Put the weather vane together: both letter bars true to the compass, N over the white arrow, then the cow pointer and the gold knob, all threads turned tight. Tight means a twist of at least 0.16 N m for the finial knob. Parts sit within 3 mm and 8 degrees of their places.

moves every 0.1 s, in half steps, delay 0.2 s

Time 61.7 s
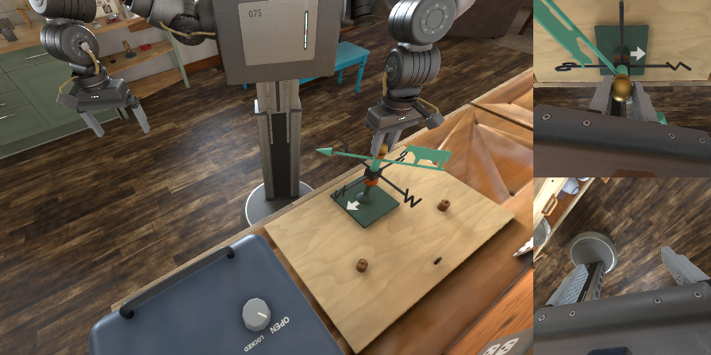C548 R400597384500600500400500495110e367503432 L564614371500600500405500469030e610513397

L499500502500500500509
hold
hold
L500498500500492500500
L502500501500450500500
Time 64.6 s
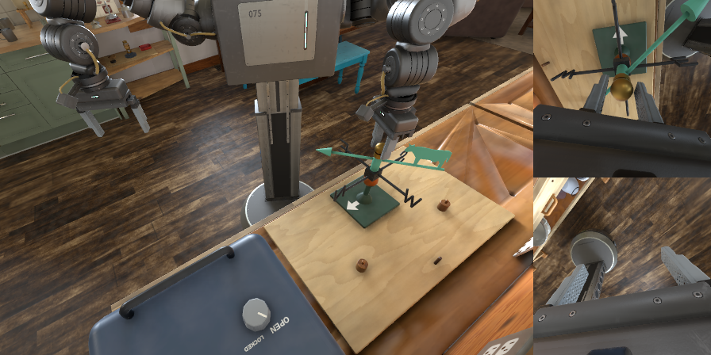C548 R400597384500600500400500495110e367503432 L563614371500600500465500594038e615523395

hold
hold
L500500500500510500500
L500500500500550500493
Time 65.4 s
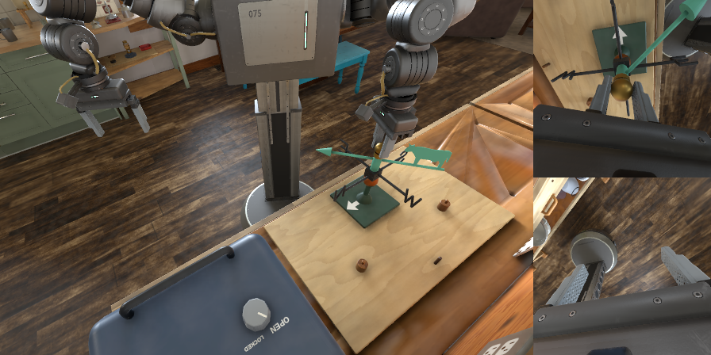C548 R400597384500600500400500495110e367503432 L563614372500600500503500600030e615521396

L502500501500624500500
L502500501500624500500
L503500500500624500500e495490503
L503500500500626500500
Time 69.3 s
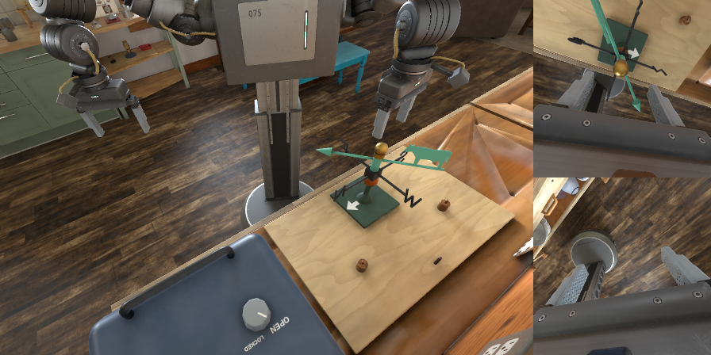C548 R400597384500600500400500495110e367503431 L564591371500600500427500432095e611500408

L500488500
hold
L500500500500500500500
hold
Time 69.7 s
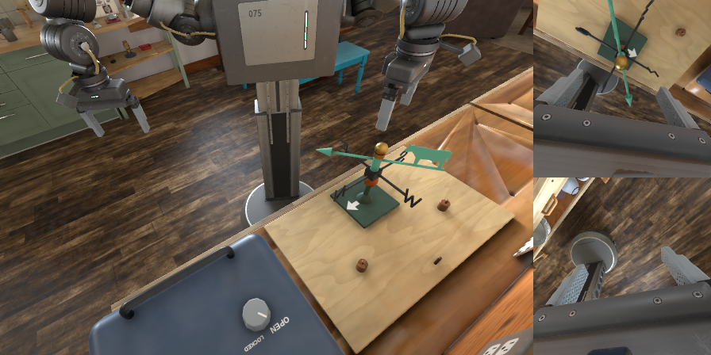C548 R400597384500600500400500495110e367503432 L564587371500600500433500426110e611498409

hold
hold
hold
hold
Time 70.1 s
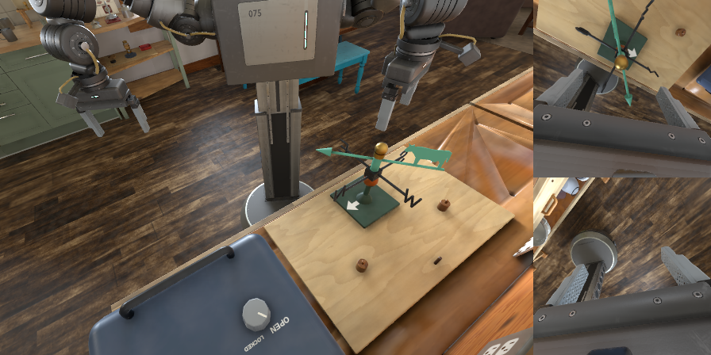C548 R400597384500600500400500495110e367503432 L564587371500600500433500426110e611498409

hold
hold
hold
hold
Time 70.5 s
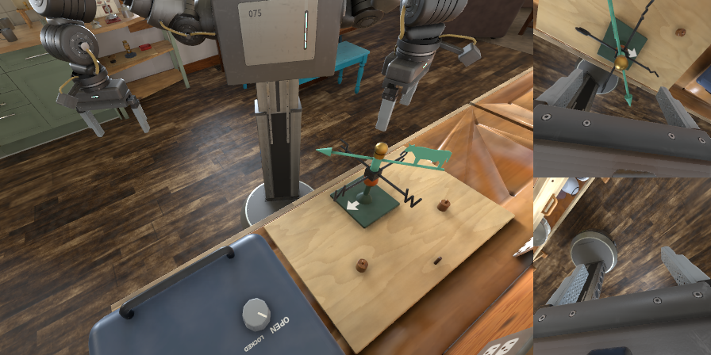C548 R400597384500600500400500495110e367503432 L564587371500600500433500426110e611498409

done
